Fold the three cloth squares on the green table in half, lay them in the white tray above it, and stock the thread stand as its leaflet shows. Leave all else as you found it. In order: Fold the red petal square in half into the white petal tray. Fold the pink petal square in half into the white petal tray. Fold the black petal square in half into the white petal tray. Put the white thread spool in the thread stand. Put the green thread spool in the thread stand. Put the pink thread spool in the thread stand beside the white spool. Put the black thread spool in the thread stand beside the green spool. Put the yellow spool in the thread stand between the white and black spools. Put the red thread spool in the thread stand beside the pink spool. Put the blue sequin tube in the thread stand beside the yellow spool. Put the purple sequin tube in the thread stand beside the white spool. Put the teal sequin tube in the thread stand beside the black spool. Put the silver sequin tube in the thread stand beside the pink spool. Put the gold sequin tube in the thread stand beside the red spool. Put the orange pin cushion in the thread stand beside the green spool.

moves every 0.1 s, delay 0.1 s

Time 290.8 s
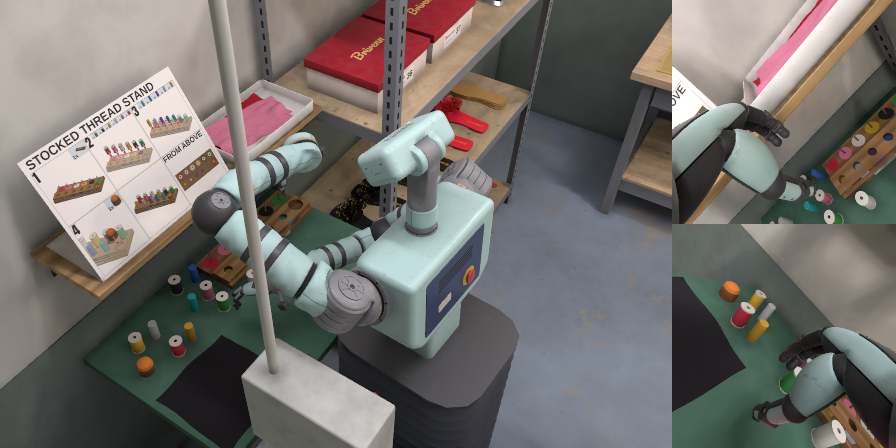C545 R432864526479597493405481525053t513506605i517573605m503572605e523836568 L450788570486599510579517440054t513494605i518427605m503427606e434738489

R495518478499497500500e482484497 L501499500
R495519478499498501500e481483495
R495519477499498501500e481484491
R496518478500497501500e483486487
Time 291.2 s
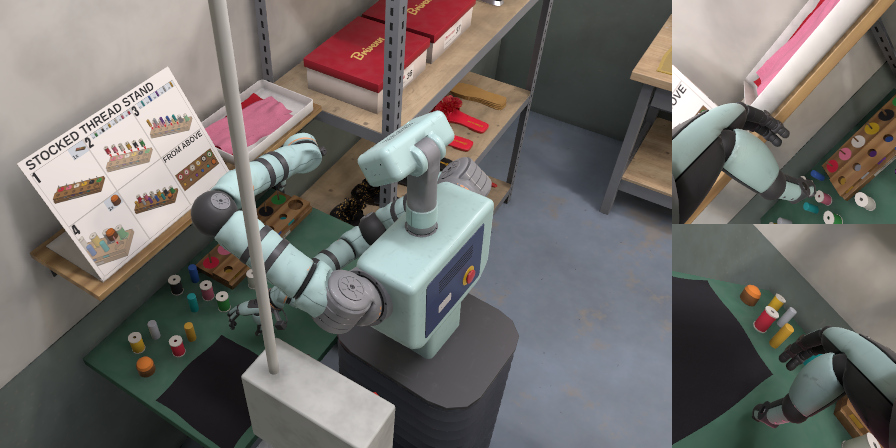C545 R429873517478597491404480522053t513506605i517573605m503572605e516829567 L450788570487598511579517441054t513494605i518427605m503427606e433738489

R496517480500497500500e486488484
R497514485499498500500e489489486
R499510491e492491490
R500507496e496495493
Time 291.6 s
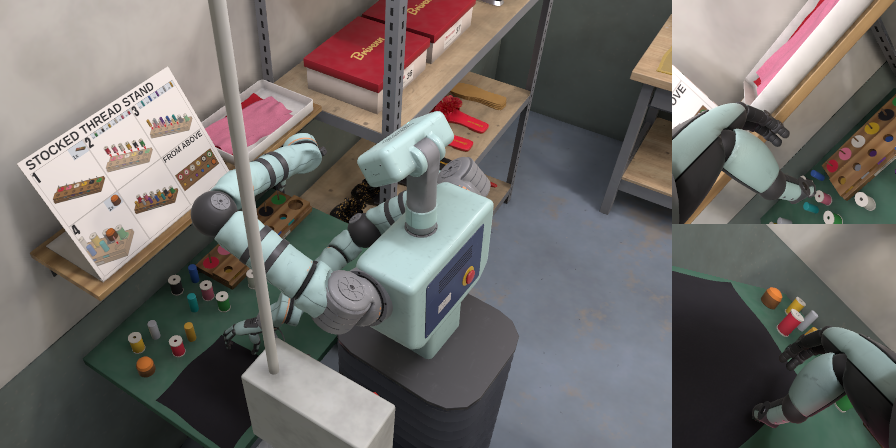C545 R427881508478597490404480518053t513506605i517573605m503572605e509824561 L450788569487598511579517441054t513494605i518427605m503427606e433738489

R501506497e499499494
R501506498
R501506499
R501505499
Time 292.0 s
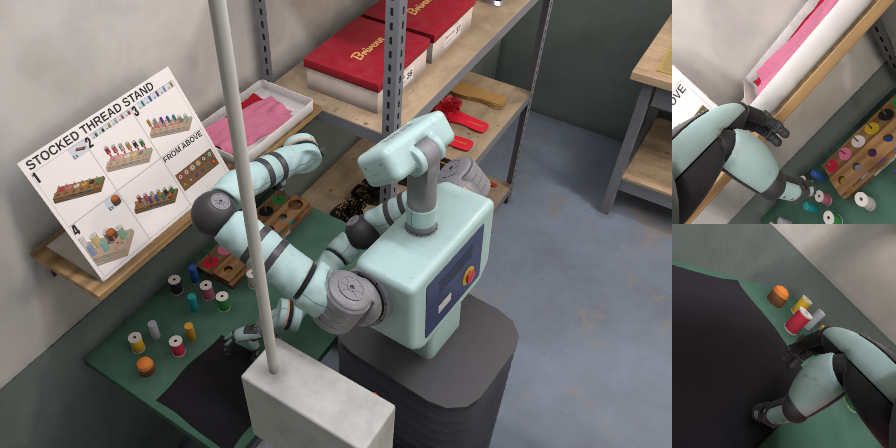C545 R426885507478597490404480518053t513506605i517573605m503572605e508823558 L450788570487598511579517441054t513494605i518427605m503427606e433738489

R501504499
R502503499
R501504500
Rt501498500
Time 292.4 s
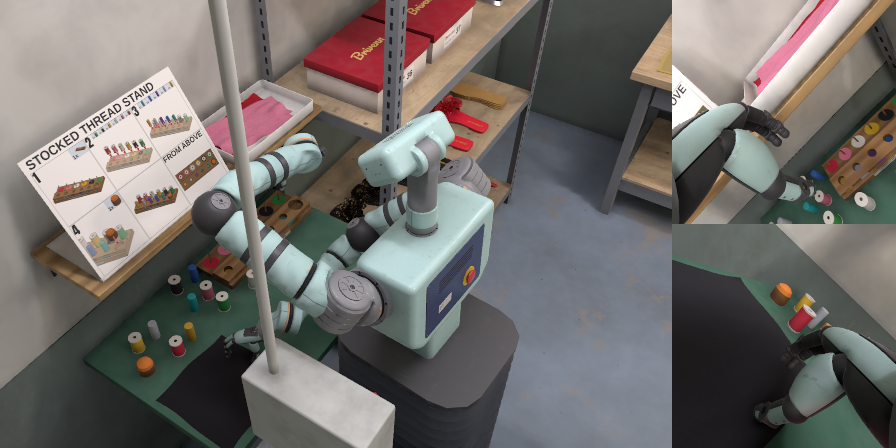C545 R427886506478597490404480518052t512507604i517573605m503572605e508824556 L450788570486598511579517441054t513494605i518427605m503427606e433738489

hold
Rt501497500
Rt502497500
R501503500
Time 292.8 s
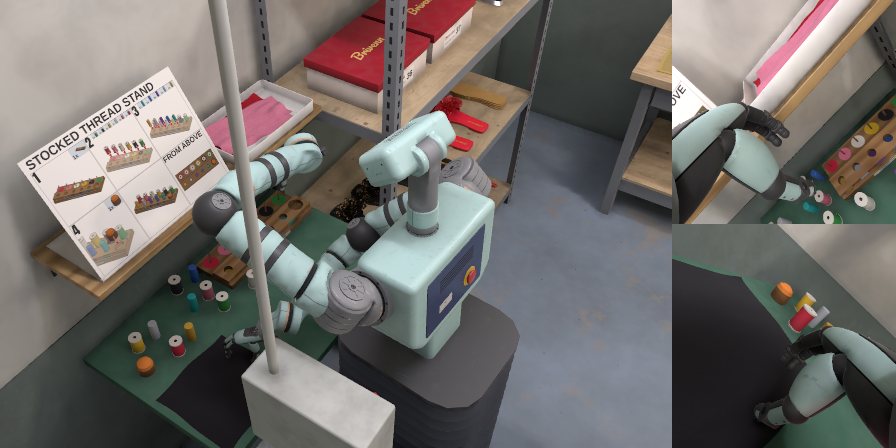C545 R427886506479597490404481518053t512507604i517573605m503572605e508823556 L450788570486598511579517441054t513494605i518427605m503427606e433738489

R503503502
R505503505501501501500
R507503509501502501500t501496501
R510502513501502501500t499494501
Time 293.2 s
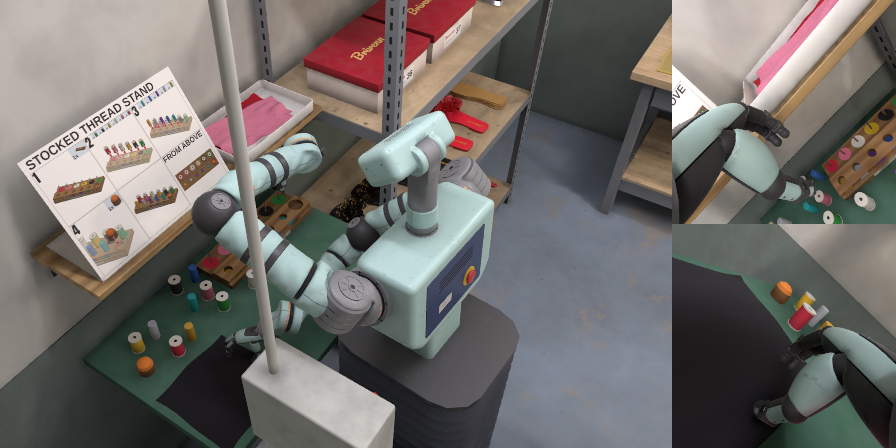C545 R427887507479597490404481518051t515509604i517573605m503572605e509824557 L450788570487598511579517441054t513494605i518427605m503427606e433738489

R512502517501502501500t495491500
R513502519502502500500t493489500e507504518
R513502519502503500500t491489499e506503517
R513502519502503500500t490488499
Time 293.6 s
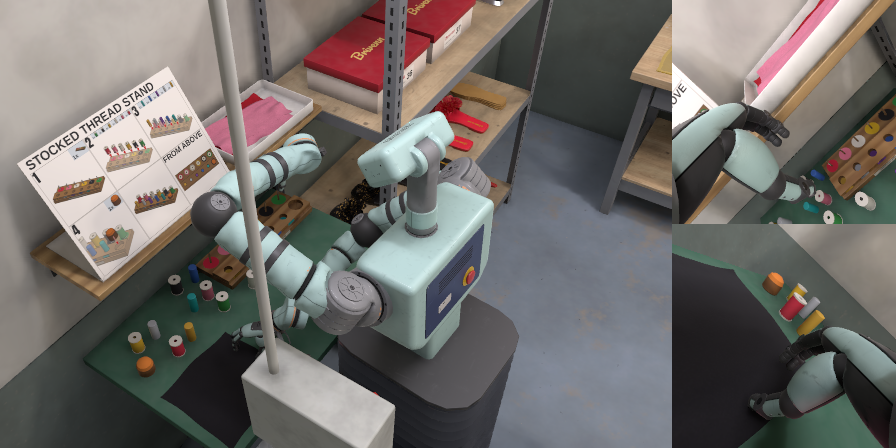C545 R431887512478597492404481521049t521511605i517573605m503572605e512826564 L450788569487598511579517441054t513494605i518427605m503427606e433738489

R513503519502502500500t489489499
R513502519502502500500t487489499
R514503518502502500500t486490499
R514503518502502500500t485491498
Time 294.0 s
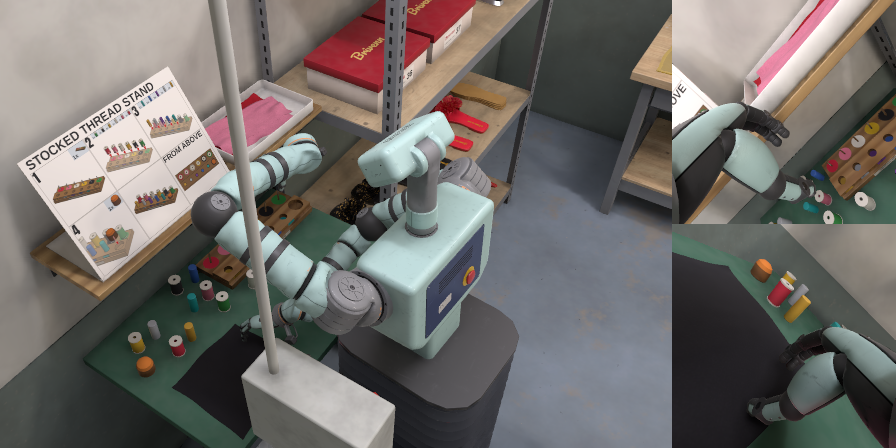C545 R436887519479598494405481525054t519506605i517573605m503572605e516828571 L450788569487598511579517441054t513494605i518427605m503427606e433738489

R513503519503502500500t484492498e509502515
R513503520503502500500t484493498e508501515
R513503520502502500500
R514504519502502500500t486495498
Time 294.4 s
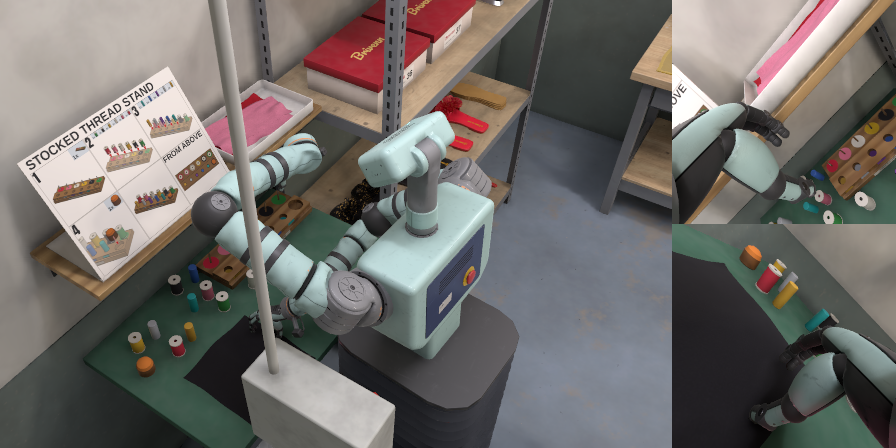C545 R441886526479598496406481528056t514504604i517573605m503572605e519829577 L450788569487598511579517441054t513494605i518427605m503427606e433738489

R513504519502502500500
R512503518503502500500
R510503514t487495498
R507503510t489496498
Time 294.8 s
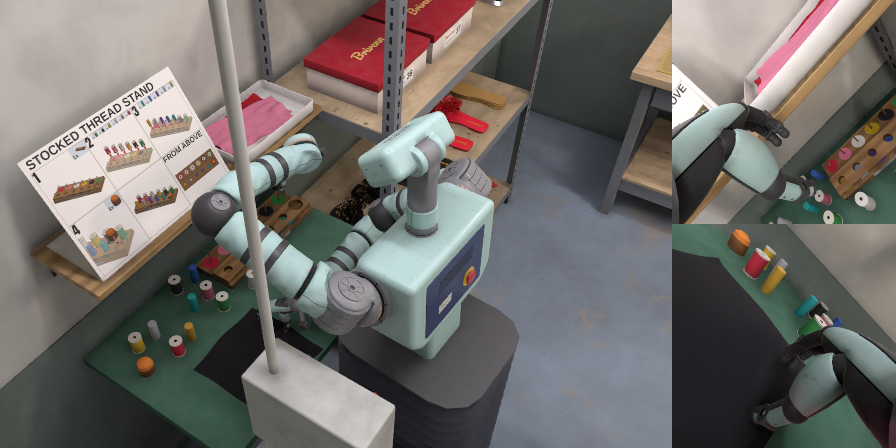C545 R446886533480598498407482532056t512504604i517573605m503572605e524831582 L450788569487598511579517441054t513494605i518427605m503427606e433738489

hold
R503503504
Rt491497498
Rt492497498
R502503504t493498499
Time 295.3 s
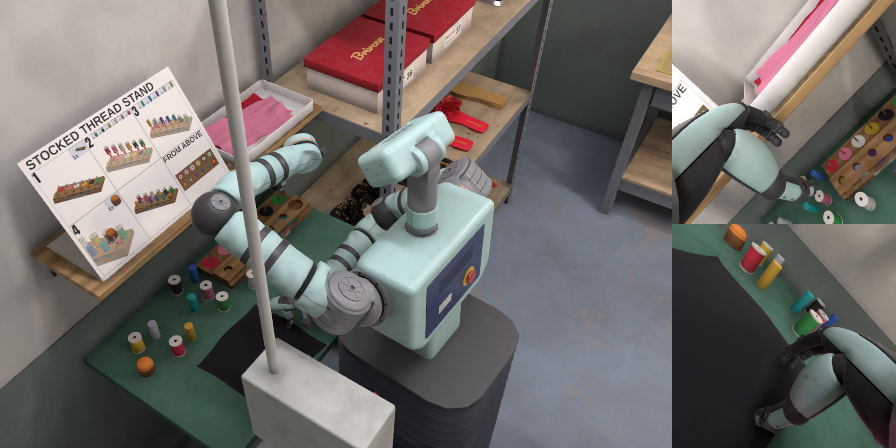C545 R448886535480598499407482532056t509504604i517573605m503572605e525831583 L450788569487598511579517441054t513494605i518427605m503427606e433738489

R504503506501500500500t494498499
R506503509501501500500e502498506 L501501500
R508503514502501501500t494499500 L502503499
R511502518502502500500t494499500 L502504499499500500500
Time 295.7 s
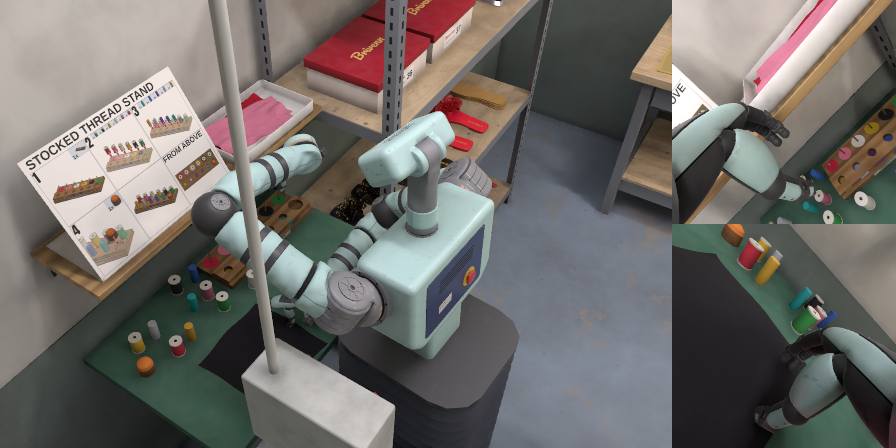C545 R449887536481598499407482533055t511505604i517573605m503572605e526831585 L450789569487598511579517441054t513494605i518427605m503427606e433738489

R513502521502502500500 L502504499
R514502522502502500500 L502504499499500499500
R514502522502502500500t493498499 L502504499
R513502521502502500500e511497514 L502504498
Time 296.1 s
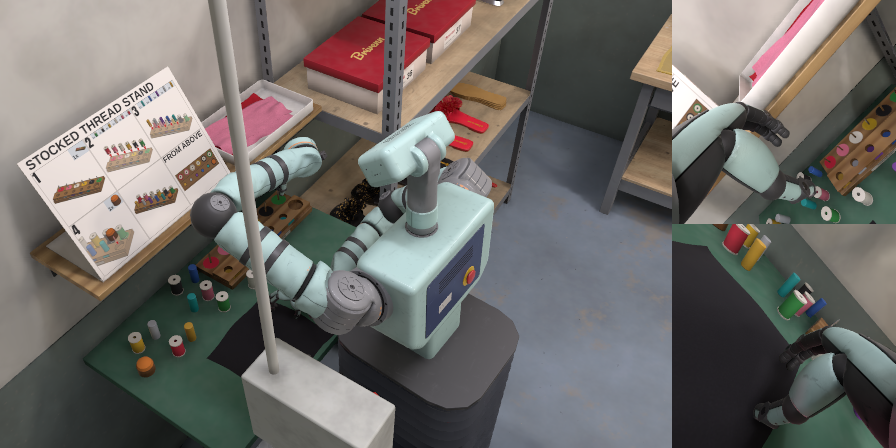C545 R454887544482598501408483536053t512507604i517573605m503572605e531831590 L450791568488599510579516440054t513494605i518427605m503427606e433739489

R513502521502503500500e510496514 L502505498
R514502522502503499500 L502505498500500499500
R514502522502502499500t494497500 L502505498499500499500
R514501521502502500500t494496500 L502505498
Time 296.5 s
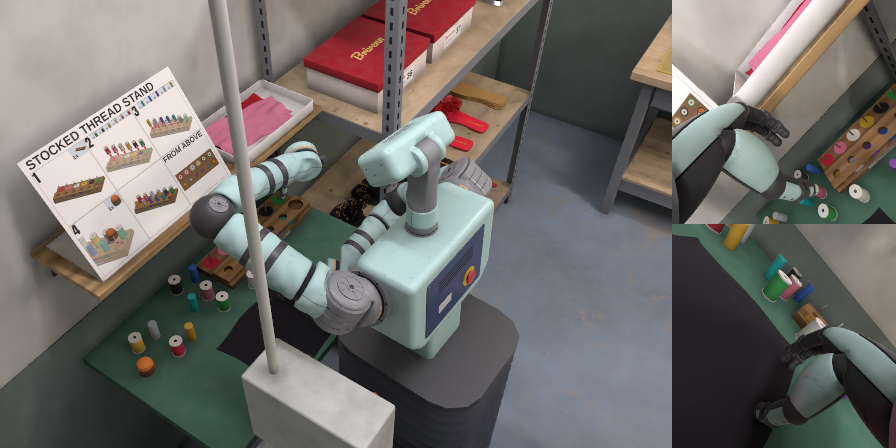C545 R459887553483599503410483540052t512508604i517573605m503572605e536830595 L451794567488599510579515440054t513494605i518427605m503427606e432740489

R514501521502502500500 L502506499
R513502521502503500500 L502507499499500499500
R514502521502503499500t494496500e512495512 L502509498
R514502522501502499500e512493514 L502510498500499499500
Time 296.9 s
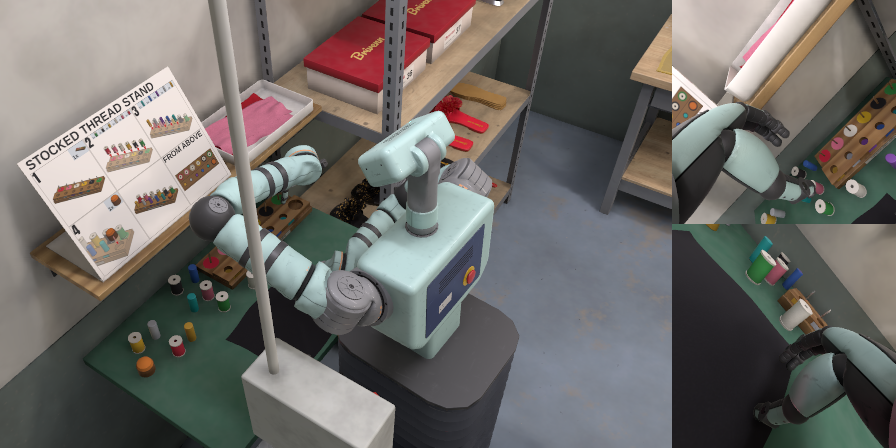C545 R464887561484599505412483544053t513507604i517573605m503572605e542829600 L451797567489599508579514440054t513494605i518427605m503427606e432742489

R514502522501502500500e513494513 L502510498
R514502522501503500500e514495511 L503510498
R514502521501503500500t493496499e514494510 L503510498499500500500
R514502521502502500500 L503511499499500499500
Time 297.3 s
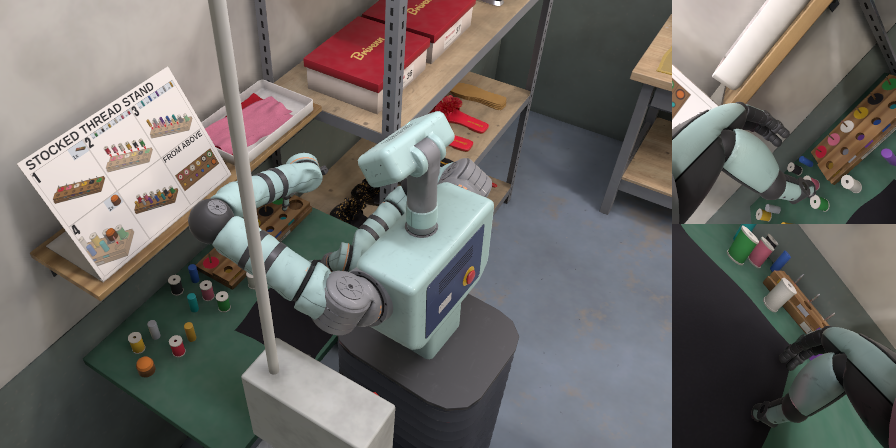C545 R470887569486599506413484548054t514506605i517573605m503572605e547826605 L451802566490599508580513441054t513494605i518427605m503427606e431744490

R514502521502502500500 L503511499
R514502521501502500500t492497499 L502510498
R514502521501502500500 L502509498499499500500
R513502519501502499500 L502509498
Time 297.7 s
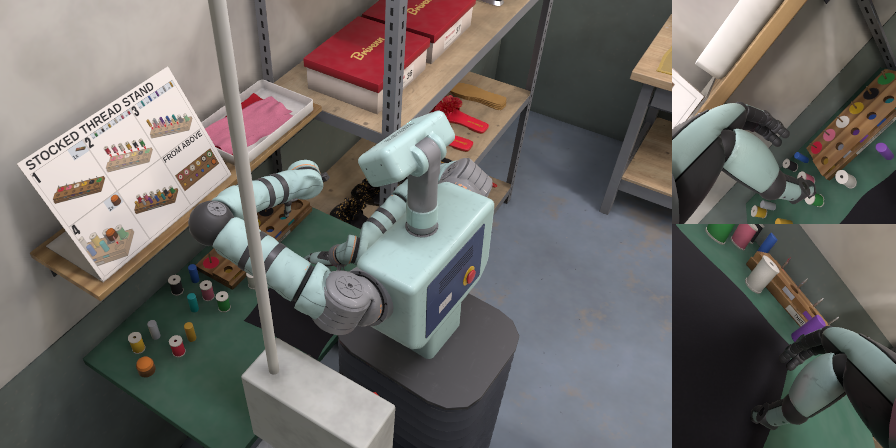C545 R475887578486599507415485551055t513504604i517573605m503572605e554824609 L452807565491599507580512441054t513494605i518427605m503427606e430747491

R510502515t492499499e507494507 L502507499
R507501510502501500500e504496505 L502504499500500499500
R504501506t492500499
hold
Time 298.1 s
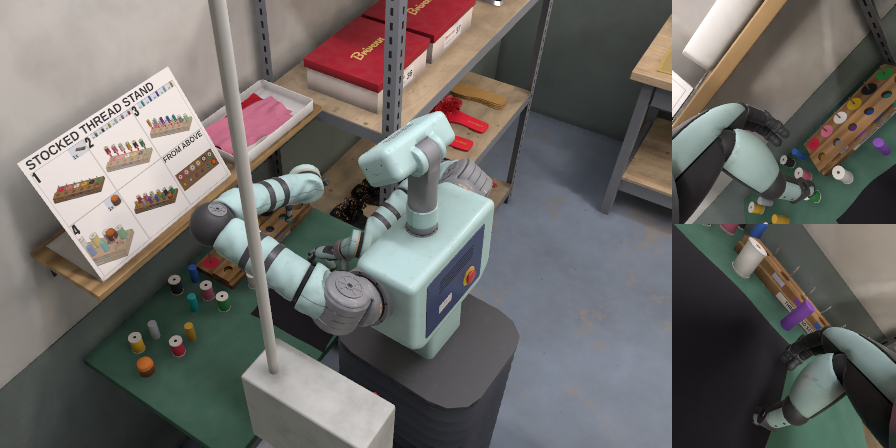C545 R478887582487599508416485553056t512504604i517573605m503572605e557821612 L453810564492599506580510441054t513494605i518427605m503427606e430748492

Rt494501500
Rt495502500
Rt495503500 L501499500
R502501502 L501500500
R503501504t496503500 L502503499
R505501507t496503500 L503508499
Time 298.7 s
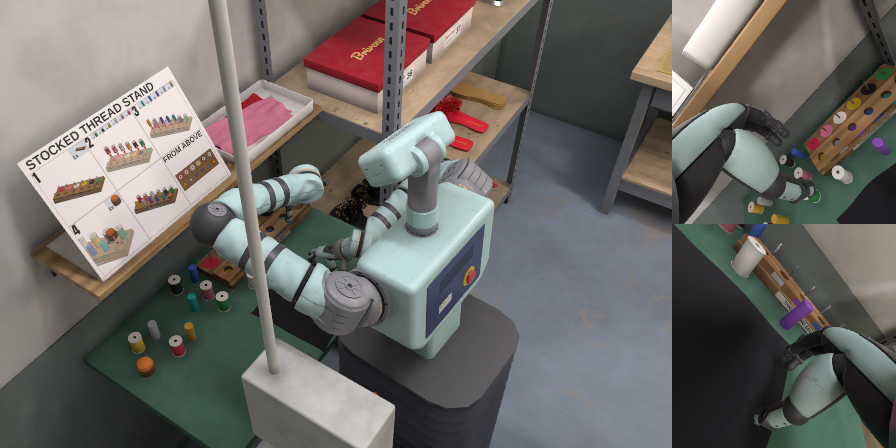C545 R479887583488599508416485553056t511504604i517573605m503572605e558821612 L453810564492599506580510441054t513494605i518427605m503427606e430748492

R508501511501501501500t496503500 L505514499499500499500
R510501515t496503500 L506520498
R511501517501501500500 L507523497
R511501518501501500500t496501500 L508524497499500499500
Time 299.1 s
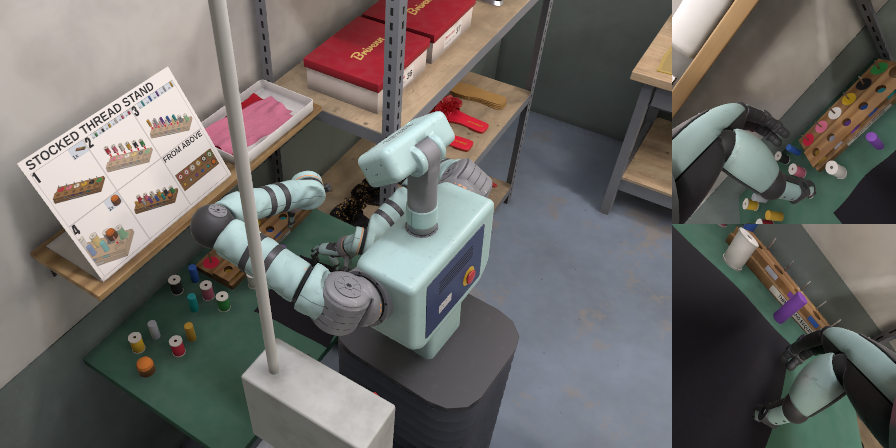C545 R481887587487599508417485554053t512507605i517573605m503572605e561820614 L454817564493600506581509441054t513494605i518427605m503427606e430752494

R511501518e510489507 L508525497
R511501518500501500500t496499499e509489507 L508525497499500499500
R512501518e510490507 L507525497
R512501518t495498499e511490506 L506525498500500499500
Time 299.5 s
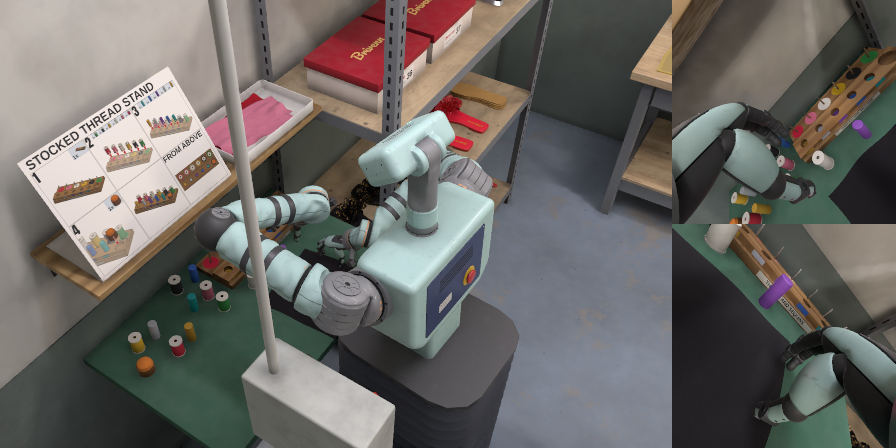C545 R486887595488599508418486556051t513509604i517573605m503572605e566814618 L458830562494600504581507441054t513494605i518427605m503427606e430761499

R512501518t495497500 L506525498
R512501518 L507525498500500499500
R511501517501500499500t494497500 L506524497
R510501516 L505521498
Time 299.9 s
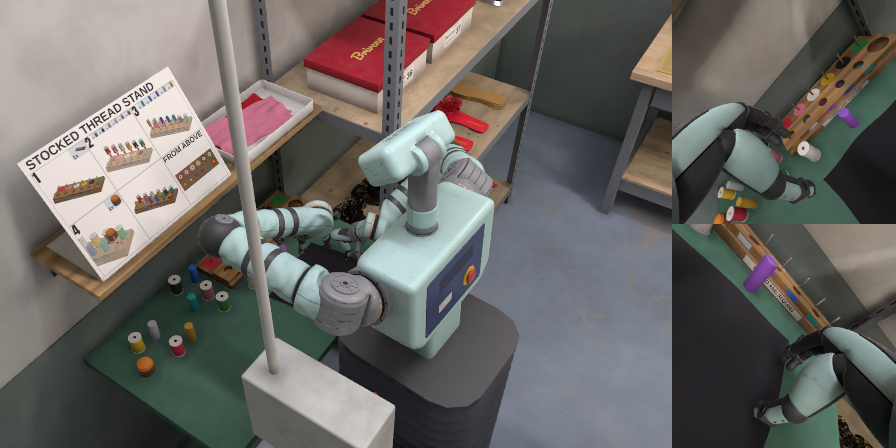C545 R490887601488599508418486556052t514508604i517573605m503572605e570811619 L460840562495600504581506441054t513494605i518427605m503427606e431767501

R508501512t493497500 L504515499
R506501508 L503508499
L502503499
Rt492498499 L501500499
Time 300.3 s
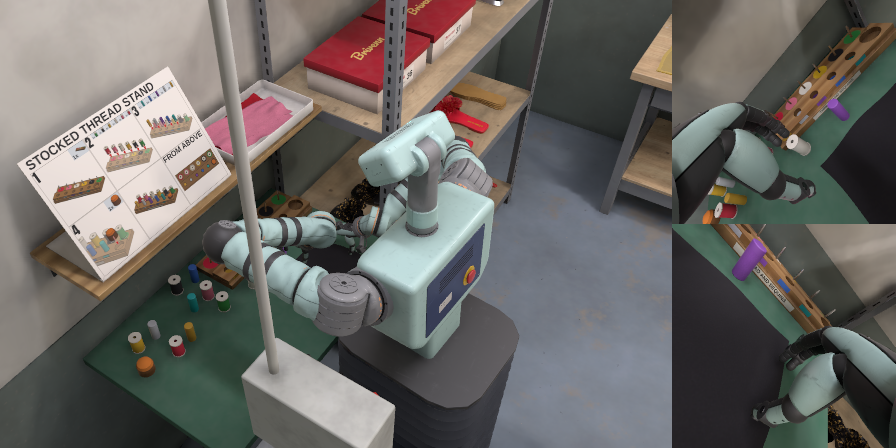C545 R493887605489599508418487556053t514506605i517573605m503572605e573808620 L461848561495600504581506441054t513494605i518427605m503427606e431773502

R502501502
hold
L501499500
R502500501500499500500 L502504499499500500500
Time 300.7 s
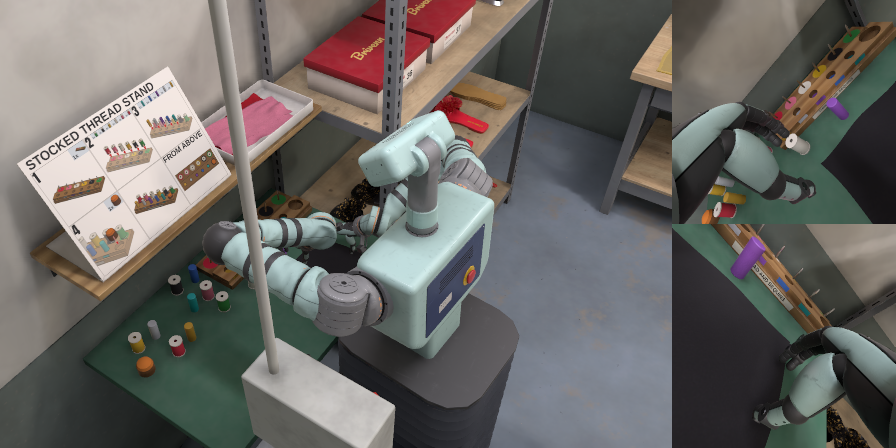C545 R493887606489599508418487556054t512506604i517573605m503572605e573808620 L462848561495600504581506441054t513494605i518427605m503427606e431773502

R502498501 L503511498499500499500
R502495500500500500500 L505520497
R502491498500500499500t499499500 L507529496500500499500
R504489495499500497500t504501501 L510535495500500499500
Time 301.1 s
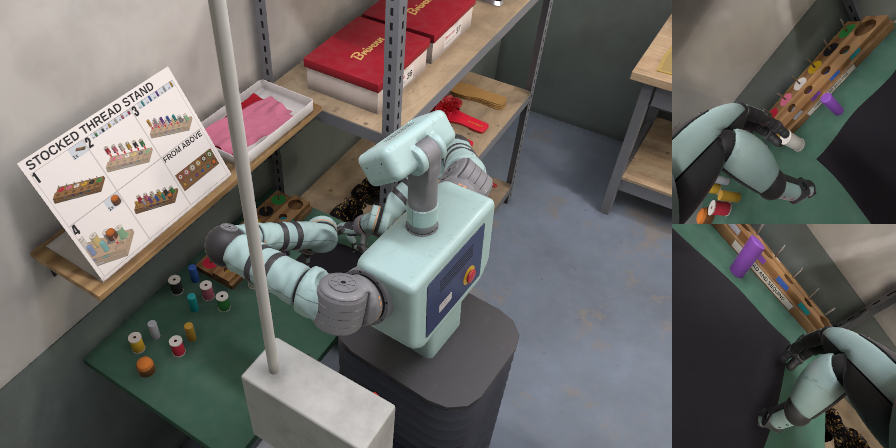C545 R494886606489599507418487556055t507505604i517573605m503572605e574807621 L463853561496600503581504441054t513494605i518427605m503427606e432777503

R507489492498501496500t506501501 L511537494499500499500
R510490490497502496500e499491504 L511537494
R511490490497502495500 L511536494500500499500
R509492492498501496500 L509527495e508520502
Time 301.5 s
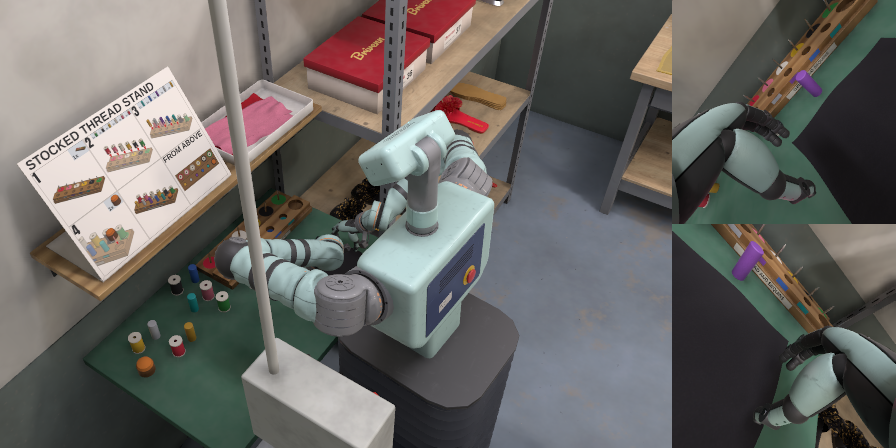C545 R497882603494600504418493557054t512505605i517573605m503572605e574804622 L467870559498600501581503441054t513494605i518427605m503427606e435790505

R506495494498501497500 L506516496
R503497496 L503507497
hold
hold
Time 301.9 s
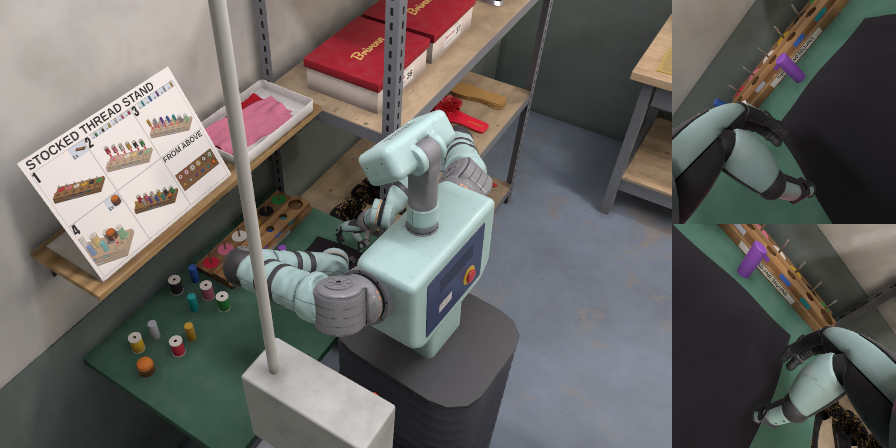C545 R500881601499600501419499559054t512506605i517573605m503572605e574802623 L470879557498600501581502441054t513494605i518427605m503427606e438797506

hold
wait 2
R500499498
L499498499
hold
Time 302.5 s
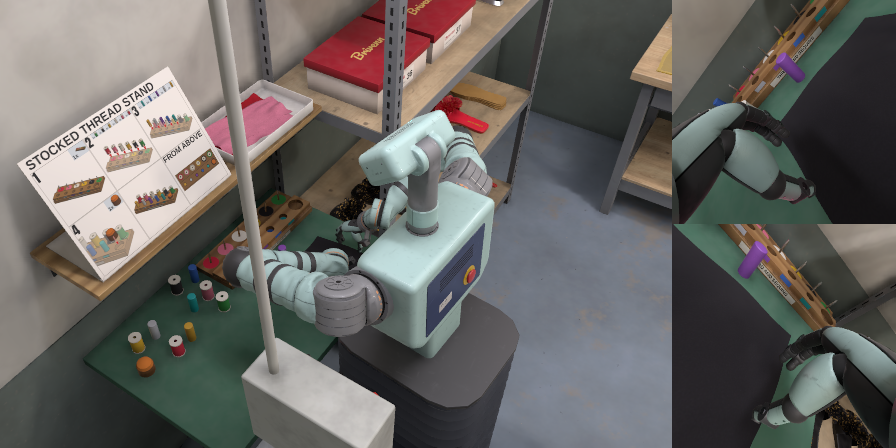C545 R499881601499600501419499559054t512506605i517573605m503572605e574802623 L470879557498600501581502441054t513494605i518427605m503427606e438797505

R500498499
hold
L501499498
R500500498 L502501498
R500501498500501500500 L502502498500501500500
R501503499 L504504497
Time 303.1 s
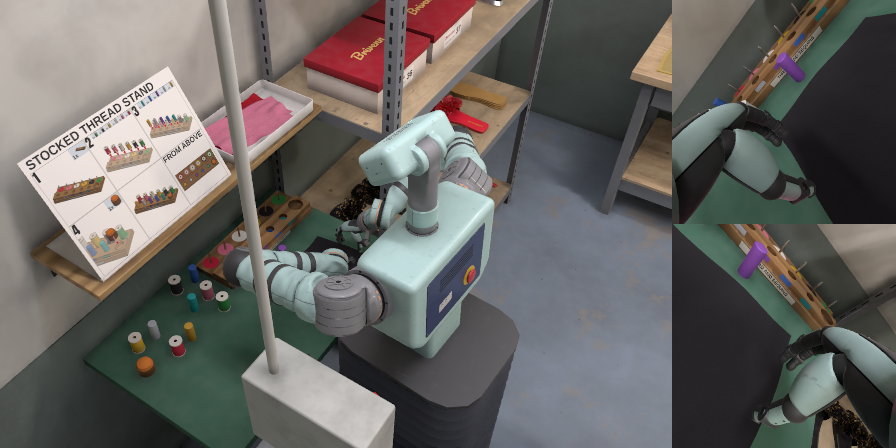C545 R499881601499600501419499559054t512506605i517573605m503572605e574802623 L470879557498600501581502441054t513494605i518427605m503427606e438797505

R501505499499501500500 L506507495500501500500
R501506498499502500500 L507509495500502500500
R501506498499502500500 L507509495e502514496
R501506498 L506508496500501500500e502516493
